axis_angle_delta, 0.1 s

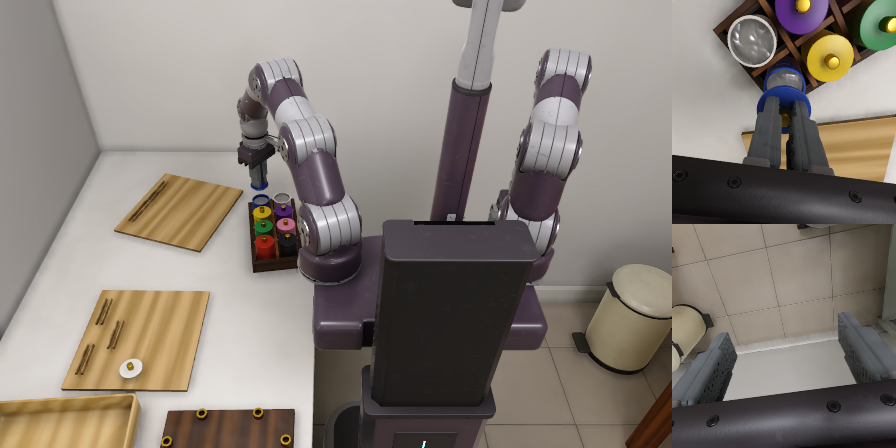R 309 -274 112, 0 0 -100, 0 100 0, 94. L 490 383 136, -1 1 -100, -81 59 1, 12. Base. Camera -732 190 1072, 74 -1 -67, -1 -100 1

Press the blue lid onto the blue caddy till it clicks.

right position: 0.0 0.0 0.0
left position: -0.1 0.0 -1.1; gripper: 0.0
base: 0.0 0.0 0.0
